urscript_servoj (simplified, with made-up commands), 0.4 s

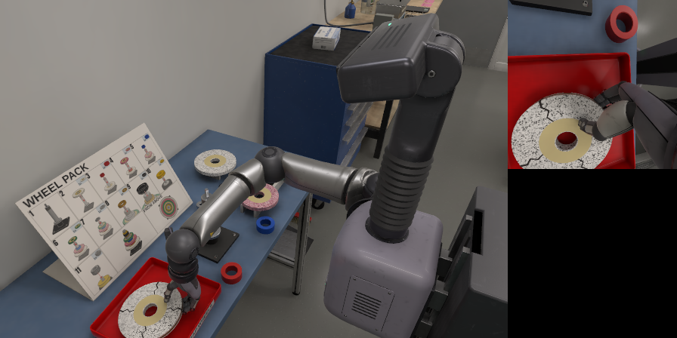R joints 88 11 80 93 84 76 45, 462 116 34, 53 42 -74, -58 -46 -67, 20, tips 12 26 103, 13 60 105, 3 58 106, -11 59 103. Torso joints 726. Base. Camera 41 487 806, 38 -71 -59, -88 -47 0
servoj([1.5347, 0.1904, 1.3970, 1.6214, 1.4580, 1.3266, 0.7837])
rq_move(192)
set_thumb([0.012, 0.026, 0.103])
set_index([0.013, 0.060, 0.105])
set_middle([0.003, 0.058, 0.106])
set_ring([-0.011, 0.059, 0.103])
set_torso([0.726])
set_base([0.000, 0.000, 0.0000])

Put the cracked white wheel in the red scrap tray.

servoj([1.5686, 0.2656, 1.4445, 1.7601, 1.4678, 1.3845, 0.8479])
rq_move(151)
set_thumb([0.012, 0.018, 0.104])
set_index([0.018, 0.065, 0.105])
set_middle([0.004, 0.061, 0.106])
set_ring([-0.010, 0.063, 0.102])
set_base([0.000, 0.000, -0.0001])
